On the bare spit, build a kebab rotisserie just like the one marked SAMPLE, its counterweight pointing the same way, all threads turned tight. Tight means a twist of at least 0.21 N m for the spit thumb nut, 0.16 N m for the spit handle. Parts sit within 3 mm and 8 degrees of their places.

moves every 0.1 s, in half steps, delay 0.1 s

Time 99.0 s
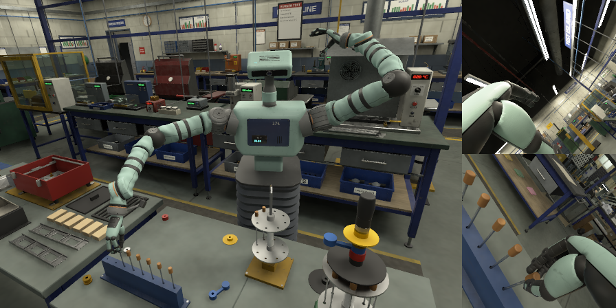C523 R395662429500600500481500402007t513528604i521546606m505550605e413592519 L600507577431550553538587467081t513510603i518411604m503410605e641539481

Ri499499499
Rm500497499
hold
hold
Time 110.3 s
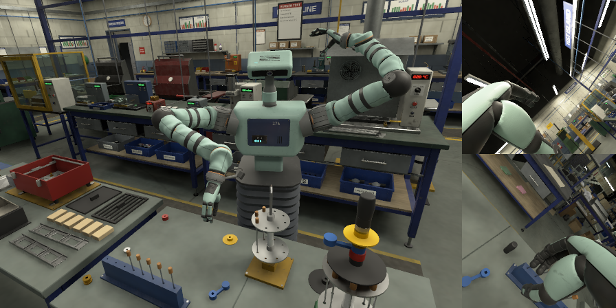C523 R475635432496600500456499410023t512521604i520557606m506557606e433565495 L600507577431550553538587467081t513510603i518411604m503410605e641539481

R397516493
R397516493499500498500
R399516492
R400514494
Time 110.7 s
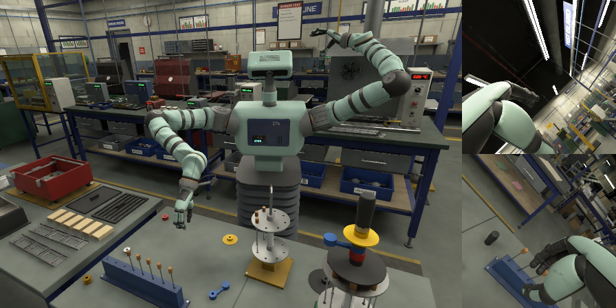C523 R453639429498600500456499410023t512521604i520557606m506557606e422570505 L600507577431550553538587467081t513510603i518411604m503410605e641539481

R400514494499500498500
R400516494
R400516494
R399514492499500498500
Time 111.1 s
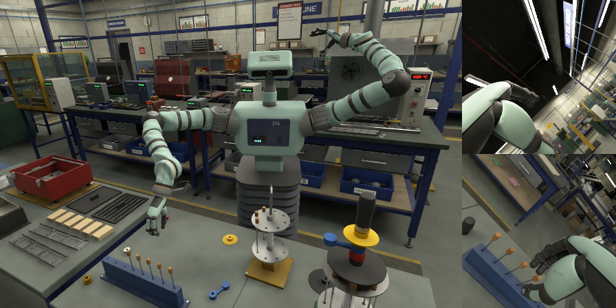C523 R430643428499600500456500410023t512521604i520557606m506557606e416573513 L600507578431550553538587467081t513510603i518411604m503410605e641539481

R399514492e494512509
R401514493e498512504
R420512496e500516496
R441506496
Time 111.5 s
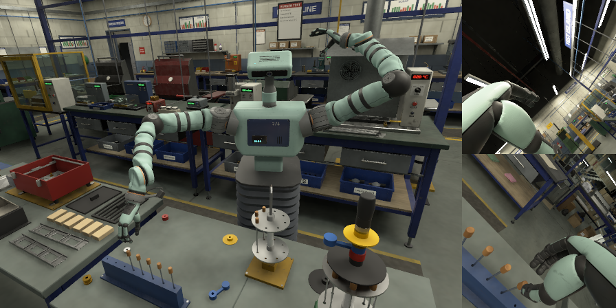C523 R409647425500600500456500410023t512521604i520557606m506557606e415576516 L600507577431550553538587467081t513510603i518411604m503410605e641539481

R469504500500502500500
hold
R503496501
hold
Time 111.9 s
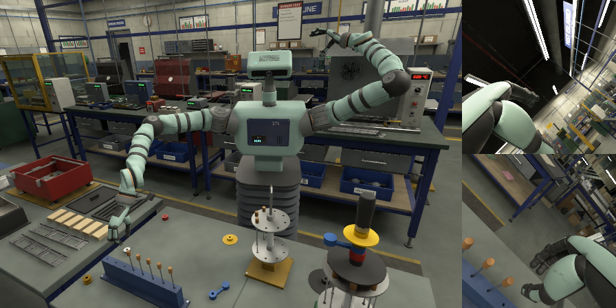C523 R403648425500600500456500410023t512521604i520557606m506557606e415578515 L600507578431550553538587467081t513510603i518411604m503410605e641539481

hold
hold
R503496501
R504496500
hold
